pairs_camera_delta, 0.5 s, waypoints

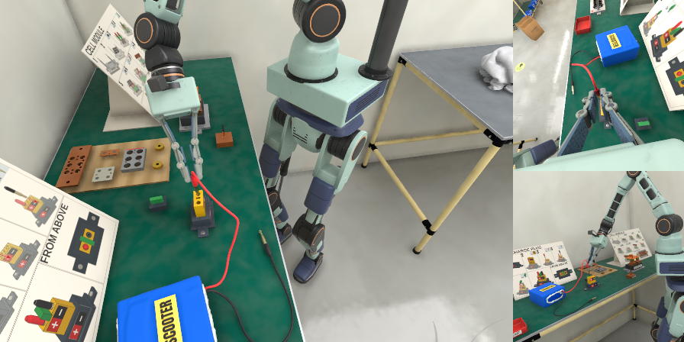R -134 1 602, 22 97 9, -95 24 -22, 10. Base. Camera 585, -1 -70 -71

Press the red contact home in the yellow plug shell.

position x=-6 y=+6 z=+14 rotation rx=-3.0 ry=+0.8 rz=-0.7 grip=-10 | base forward=+0 left=+0 turn_left=+0.0
